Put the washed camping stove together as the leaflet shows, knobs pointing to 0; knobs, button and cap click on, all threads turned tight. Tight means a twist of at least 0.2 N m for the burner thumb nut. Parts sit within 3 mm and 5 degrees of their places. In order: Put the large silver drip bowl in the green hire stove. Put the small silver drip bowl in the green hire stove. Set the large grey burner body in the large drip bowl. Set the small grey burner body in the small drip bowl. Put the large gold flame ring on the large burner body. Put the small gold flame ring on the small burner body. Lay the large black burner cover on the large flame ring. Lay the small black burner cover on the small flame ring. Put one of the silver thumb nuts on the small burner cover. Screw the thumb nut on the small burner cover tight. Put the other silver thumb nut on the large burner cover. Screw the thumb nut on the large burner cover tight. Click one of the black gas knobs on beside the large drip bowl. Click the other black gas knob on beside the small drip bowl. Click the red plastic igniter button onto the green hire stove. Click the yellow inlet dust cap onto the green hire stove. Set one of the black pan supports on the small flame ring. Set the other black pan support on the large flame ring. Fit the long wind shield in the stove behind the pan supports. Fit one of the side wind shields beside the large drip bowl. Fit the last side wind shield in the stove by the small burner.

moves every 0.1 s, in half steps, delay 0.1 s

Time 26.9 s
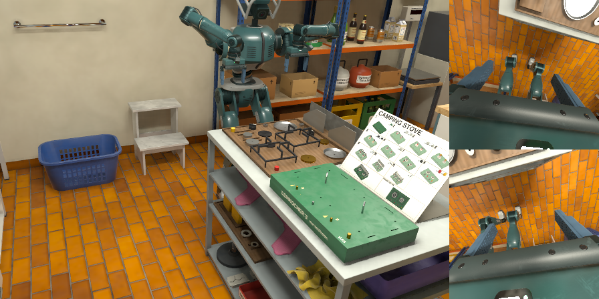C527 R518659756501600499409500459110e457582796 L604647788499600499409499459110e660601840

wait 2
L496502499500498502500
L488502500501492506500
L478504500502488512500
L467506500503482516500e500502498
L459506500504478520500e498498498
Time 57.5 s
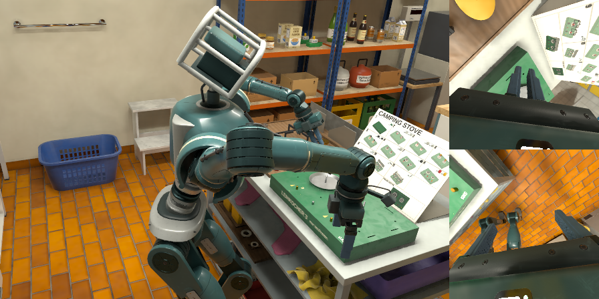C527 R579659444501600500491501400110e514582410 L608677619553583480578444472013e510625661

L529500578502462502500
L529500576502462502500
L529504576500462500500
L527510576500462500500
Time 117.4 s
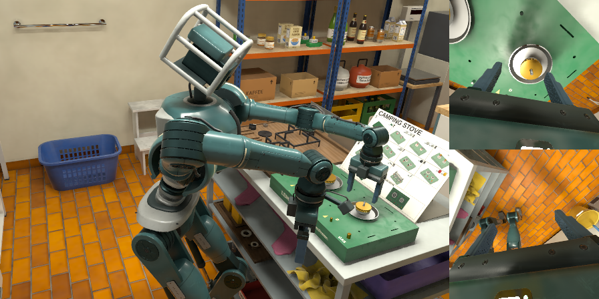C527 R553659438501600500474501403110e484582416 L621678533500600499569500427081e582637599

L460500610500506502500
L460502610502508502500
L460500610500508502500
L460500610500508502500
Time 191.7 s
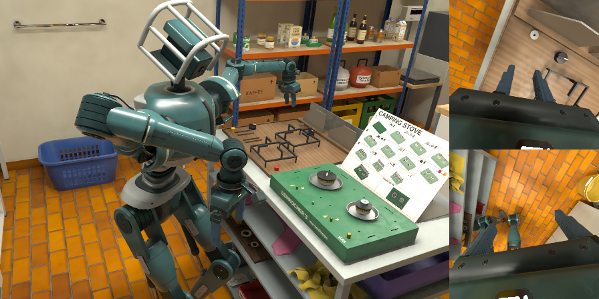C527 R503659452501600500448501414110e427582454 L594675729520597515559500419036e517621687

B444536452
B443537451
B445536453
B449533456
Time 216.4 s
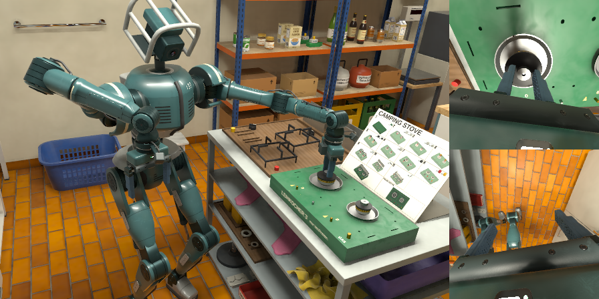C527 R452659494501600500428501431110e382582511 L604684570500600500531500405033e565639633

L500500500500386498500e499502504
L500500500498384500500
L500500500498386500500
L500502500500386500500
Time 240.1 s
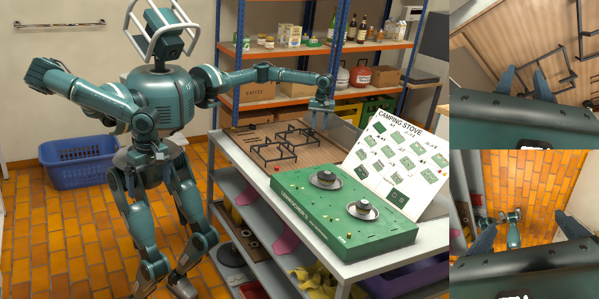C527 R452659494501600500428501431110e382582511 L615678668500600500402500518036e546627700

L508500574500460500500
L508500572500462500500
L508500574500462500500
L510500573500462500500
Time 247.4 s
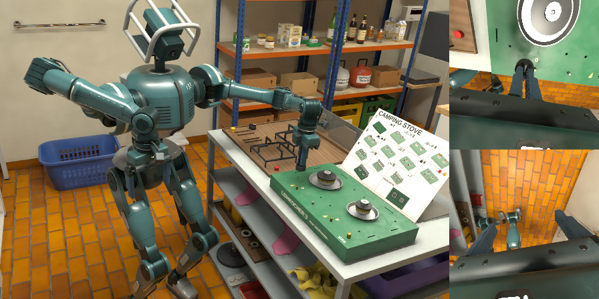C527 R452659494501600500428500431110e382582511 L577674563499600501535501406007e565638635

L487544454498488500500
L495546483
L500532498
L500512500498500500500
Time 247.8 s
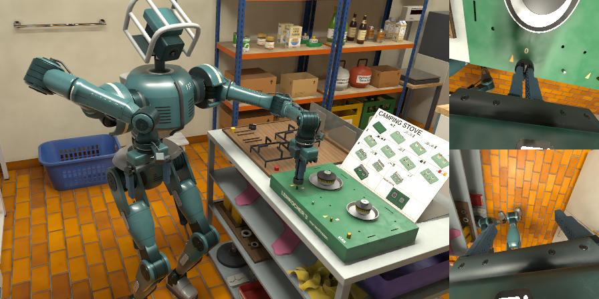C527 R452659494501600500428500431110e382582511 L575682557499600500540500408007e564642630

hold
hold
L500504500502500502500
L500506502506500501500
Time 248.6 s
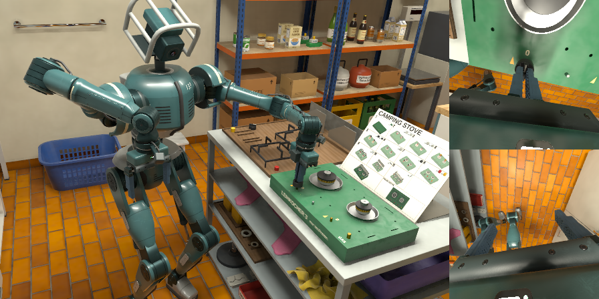C527 R452659494501600500428500431110e382582511 L575684557496600504540505409007e563642628

L500506500
L498512500
L498516500
L500516500
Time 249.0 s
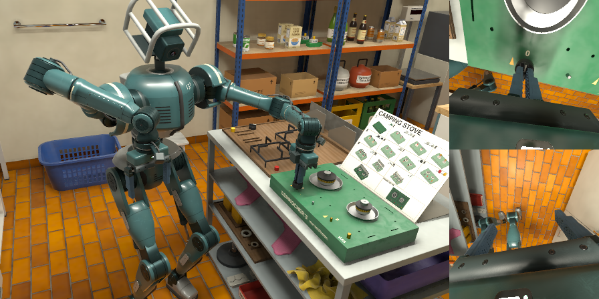C527 R452659494501600500428500431110e382582511 L575686557497600504540505409007e563643628

hold
L500504500
L500500500
hold
L500500500
L500508500
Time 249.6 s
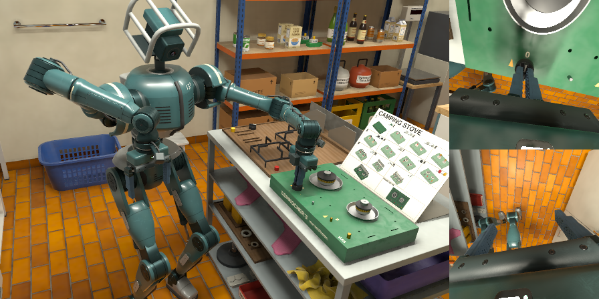C527 R452659494501600500428500431110e382582511 L575688557497600504540505409007e563644628

L500518500
L500524500
L500528500
L500530500
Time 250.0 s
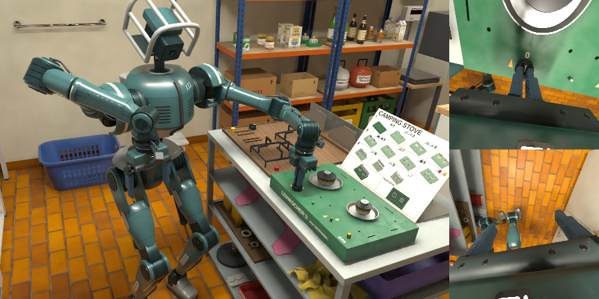C527 R452659494501600500428501431110e382582511 L575689557497600504540504409007e563644629

L500530500
L500522500
L500514500
L500510500
L500506500
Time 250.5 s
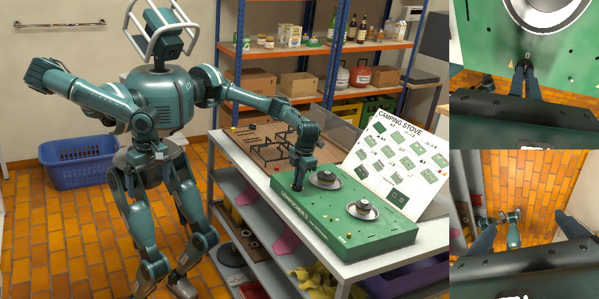C527 R452659494501600500428500431110e382582511 L575689557497600504540505409007e563644629

hold
L500504500
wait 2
L500498500
L500494500e502488502
L500492500e502488502
hold
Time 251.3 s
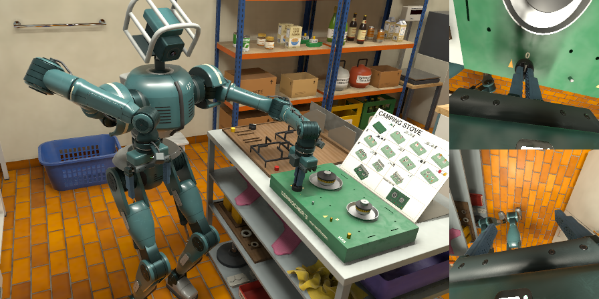C527 R453659494501600500428500431110e382582511 L575689557497600504540505409007e563643629

hold
L500492500500500500513
hold
hold
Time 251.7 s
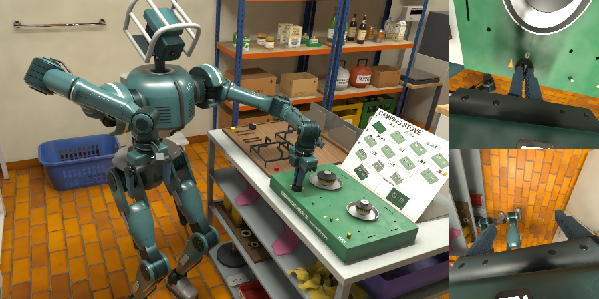C527 R452659494501600500428500431110e382582511 L575688557497600504540504409016e563643629

hold
L500490502
L501466504
L507450523500506500500
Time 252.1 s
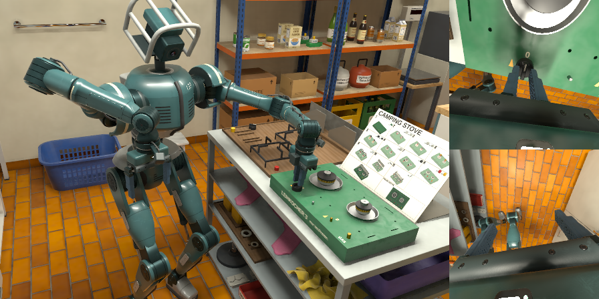C527 R452659494501600500428500431110e382582511 L575686558497600504540505409020e564642629

L513454557500514500500
L521470586500522500500
L524486601498526500500
L524496605500528502500
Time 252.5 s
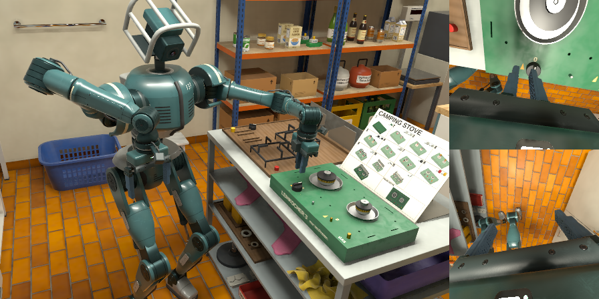C527 R452659494501600500428501431110e382582511 L578678570498600504530504405020e566639643

L525500607500528502500
L525500607500526502500
L527498607500526500500
L526498605500528500500
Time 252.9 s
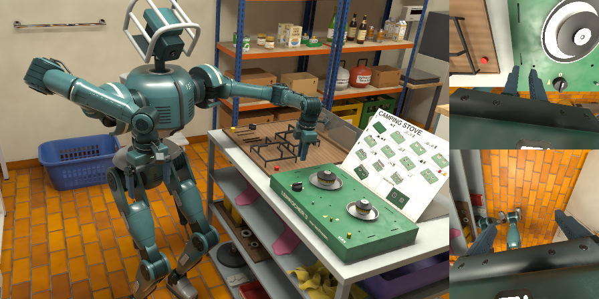C527 R452659494501600500428501431110e382582511 L583677593498600503510504401020e564638664

L524498605500528500500
L525500607500526500500
L527498607498526500500
L526498605500528500500
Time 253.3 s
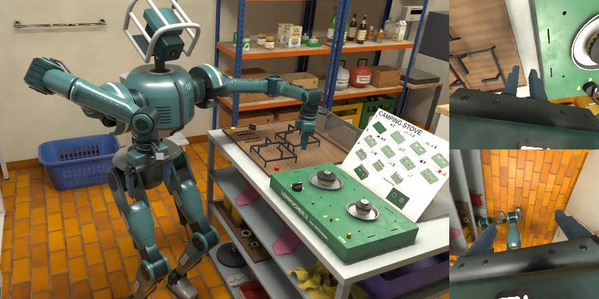C527 R452659494501600500428501431110e382582511 L589677615499600503491503400020e558634683

L524498605500528502500
L524498605500528500500
L527498607500526500500
L527498607500526500500
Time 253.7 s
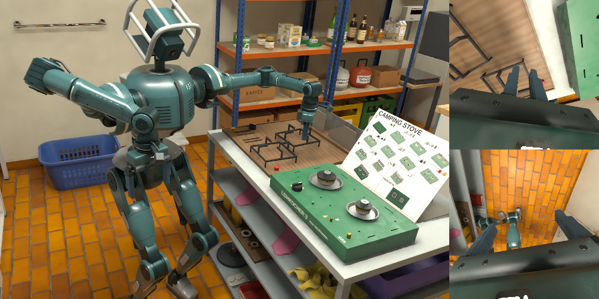C527 R452659494501600500428501431110e382582511 L594677637499600502471502404020e549628697

L527500607500528500500
L527498607500528500500e459480541
L524498605498528500500
L526498605498528500500
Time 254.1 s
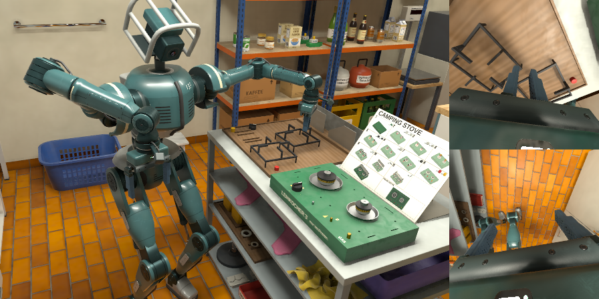C527 R452659494501600500428501431110e382582511 L600676659500600502453501412020e540623706

L525500607500528500500
L525498607500528500500
L526498605500526500500
L527498607500526500500
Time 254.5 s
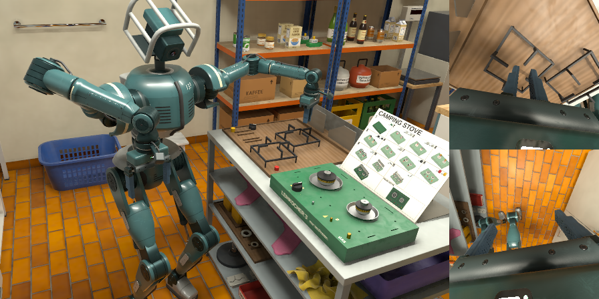C527 R452659494501600500428501431110e382582511 L605676682500600500436500423020e535620710

L526498605500528500500
L524498603500528498500
L523498597500526498500
L520498582502522500500
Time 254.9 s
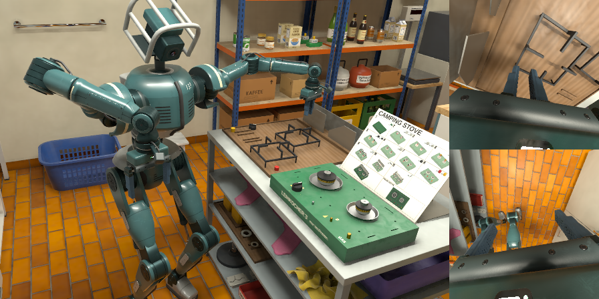C527 R452659494501600500428501431110e382582511 L610676703500600499423500436020e535620709

L516500562502516500500
L511500537502510500500
L505500517
L501500504500502500500
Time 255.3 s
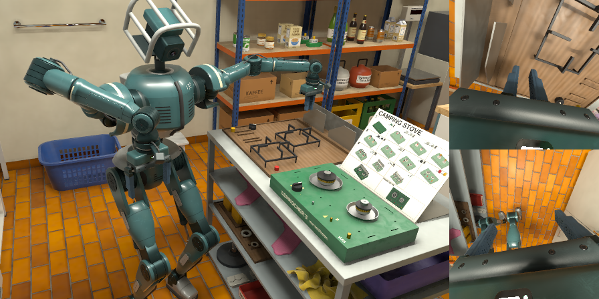C527 R452659494501600500428501431110e382582511 L613676715500600500417500445020e538622707

L500500500
hold
hold
B502499502
B506495508
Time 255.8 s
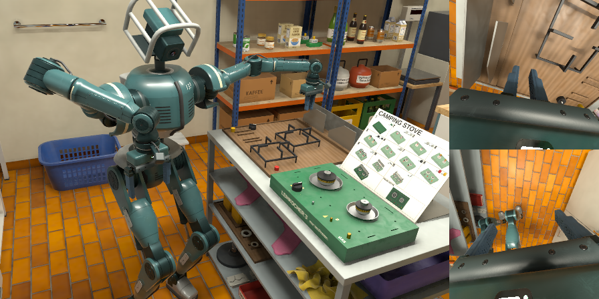C527 R452659494501600500428500431110e382582510 L613676715500600500416500445020e538622707

B512490516
B519485525
B526481534
B531477541
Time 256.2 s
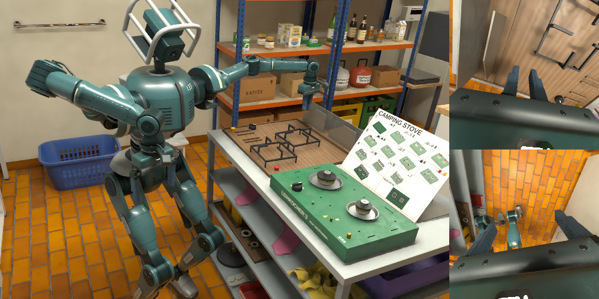C527 R460659487501600500432500427110e390582498 L608676717500600500420500441020e533622705

B536473548
B540470553
B544468558
B547466562
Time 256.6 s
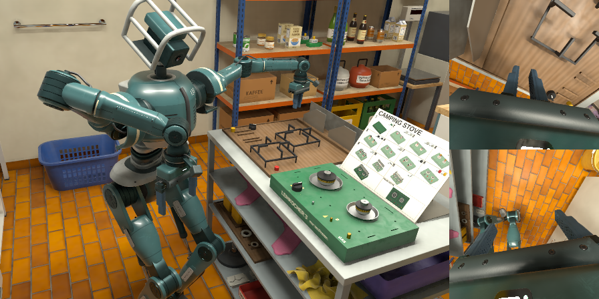C527 R481659473501600500443500418110e412582472 L595675721500600500429500430020e522622698

B549465565
B550464565
B549465564
B549465564
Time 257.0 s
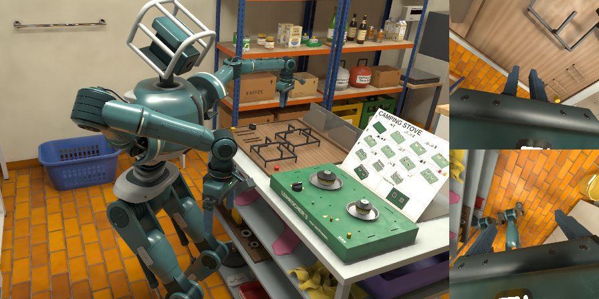C527 R511659458501600500459500409110e444582444 L577676723500600500443500418020e509622687

B546467561
B543469557
B539471552
B535474546
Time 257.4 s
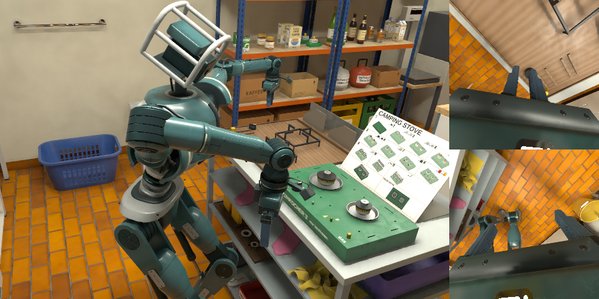C527 R542659450501600500475501403110e477582425 L561675722500600500458500409020e500622675

B529478539
B523483531
B517487523
B510492514
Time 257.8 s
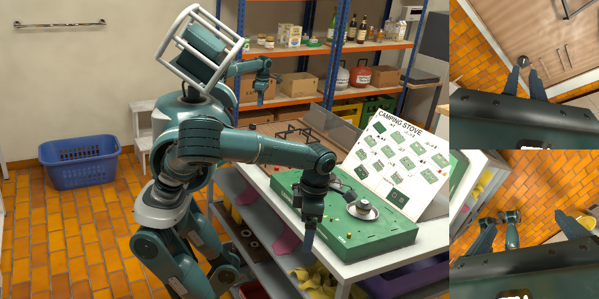C527 R561659447501600500486500401110e496582417 L551675720500600500468500405020e496622668

hold
hold
hold
hold
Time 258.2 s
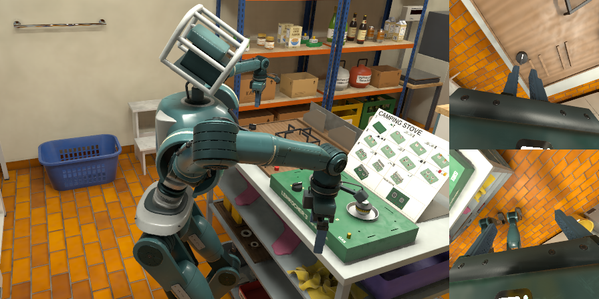C527 R564659448501600500487500401110e498582416 L549676720500600500470500405020e496622667

hold
hold
hold
L491524506500498500500
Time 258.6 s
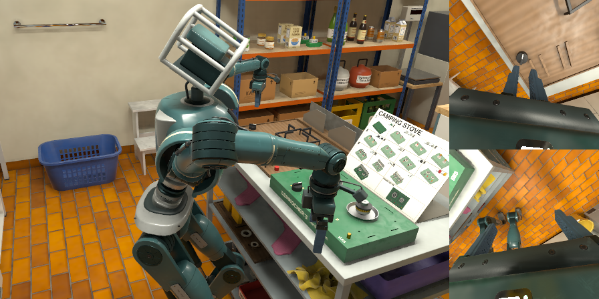C527 R564659447501600500487500401110e498582416 L549676720500600500470500405020e496622667

L483552509
L482578510500498500500
L487588507500498500500
L493578503500498500500
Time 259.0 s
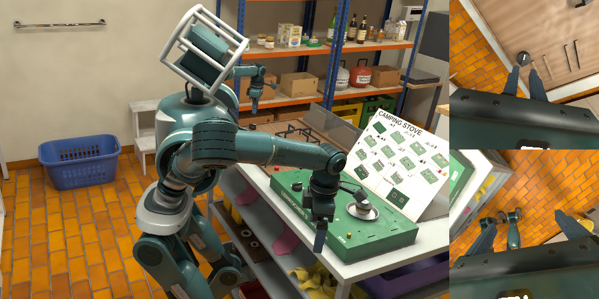C527 R564659447501600500487501401110e498582416 L546690722500600500471500404020e496623667

L496558501
L498532500
hold
hold
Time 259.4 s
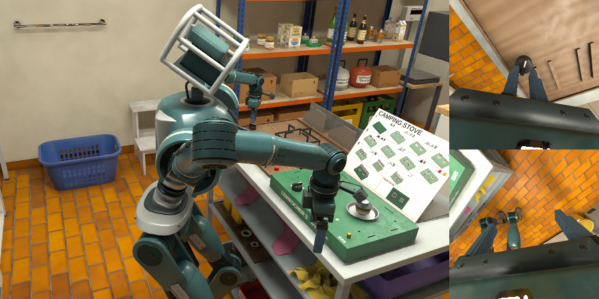C527 R564659447501600500487501401110e498582416 L546698722500600500472500404020e498624667

hold
hold
L502514500498500498500
L502530502497502496500
L502534502
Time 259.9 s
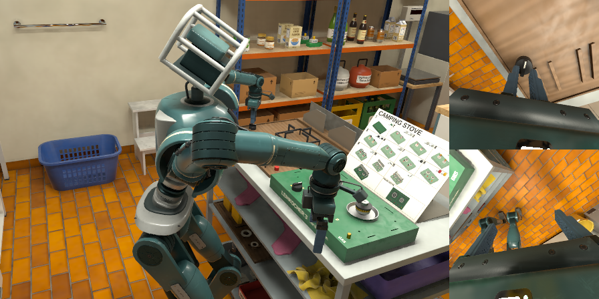C527 R564659447501600500487501401110e498582416 L546701722501600499471499404020e499625667

L500528500
L500516500
L500508500
hold
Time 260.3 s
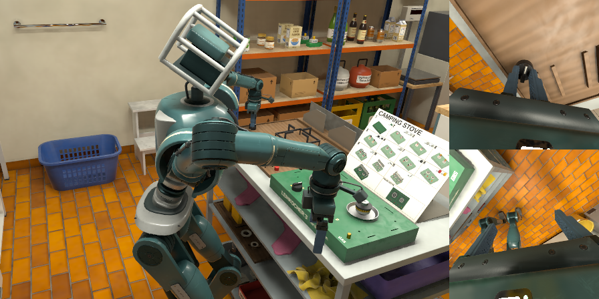C527 R564659447501600500487501401110e498582416 L546703722502600499471500404020e500626667

hold
L500508500498500500480
hold
hold
hold
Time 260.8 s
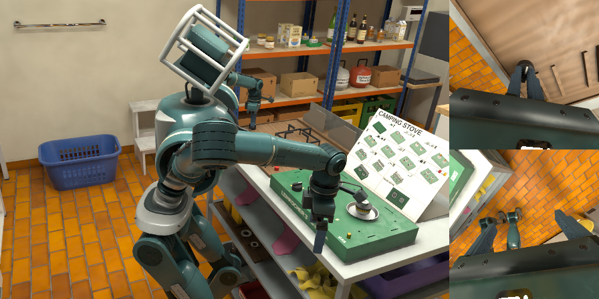C527 R564659447501600501487501401110e498582416 L546703722502600499471499404008e500626667

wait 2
L500494500
L502470500
L502436498
L502406491
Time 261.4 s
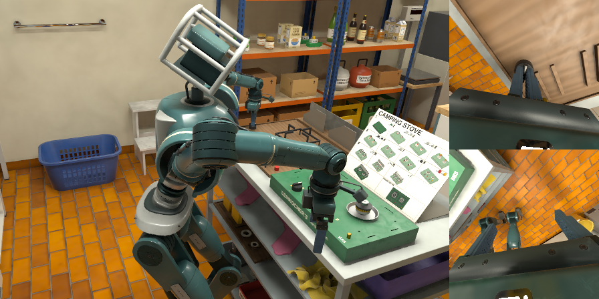C527 R564659448501600500487500401110e498582416 L546700722502600498471499404007e498624667

L506398477500498500500
L510404455500496500500
L515420432500494500500
L522444412500492500500
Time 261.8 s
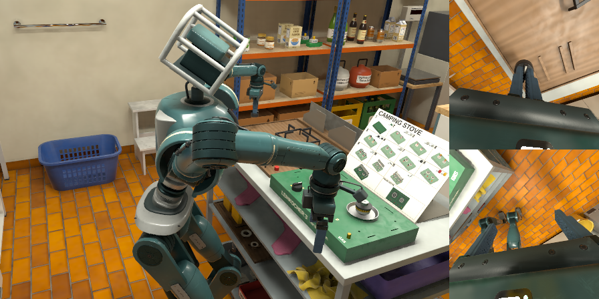C527 R564659447501600500487500401110e498582416 L548679716502600499473499404007e489618667

L525468397498490502500
L528486391498488502500e470492494
L527496387498488500500e479496496
L527502387498490498500e489498498
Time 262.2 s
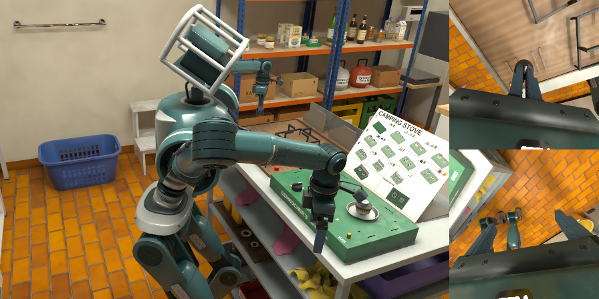C527 R564659447501600500487500401110e498582416 L553673695501600500480500402007e483616665

L527502389498490500500
L529502386498488500500
L527502387498488500500
L527502387498490500500
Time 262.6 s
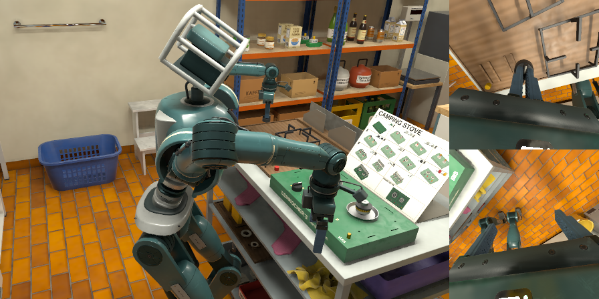C527 R564659447501600500487500401110e498582416 L558673672501600500488500401007e483615665

L527502389498490500500
L527502389498490500500
L528500391498490500500
L527500389498490500500
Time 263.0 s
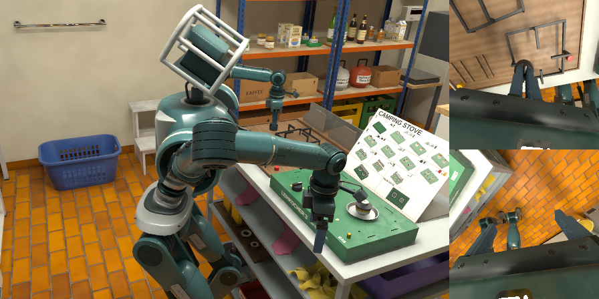C527 R564659447501600500487500401110e498582416 L564673649501600500495500400007e492618667

L527500389498488500500
L526500391500488500500
L526500391500488500500
L526500391500490500500
